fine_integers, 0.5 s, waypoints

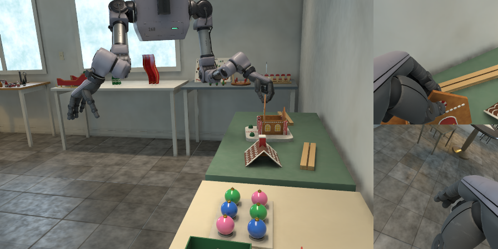R 571 -423 1040, 17 -1 -99, -57 -82 -9, 96, tips 15 -12 123, 26 105 124, 5 106 125, -16 106 122, -40 102 103. L 512 359 1017, 31 -6 -95, -49 -86 -11, 0, tips 15 -40 124, 21 -55 125, 5 -54 125, -12 -42 56, -28 -40 51. Base. Camera 1767 -334 1299, -93 24 -26, 26 96 -5
57119,-42269,104003,-29464,9409,-2600,9600,1502,-1206,12306,2592,10542,12444,500,10633,12532,-1610,10618,12174,-3972,10202,10318,51203,35863,101650,-29666,8117,-5016,0,1461,-4027,12376,2109,-5461,12514,500,-5428,12490,-1168,-4194,5609,-2766,-3979,5126,0,0,0

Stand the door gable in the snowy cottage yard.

57112,-42274,104002,-29465,9409,-2599,9600,1499,-1201,12307,2592,10539,12445,500,10631,12533,-1610,10615,12175,-3972,10200,10320,39801,39843,102994,-29832,6761,-4649,0,1872,-6642,11149,2011,-4096,11941,500,-4187,11843,-1156,-4198,5601,-2743,-3987,5119,-11,-15,1
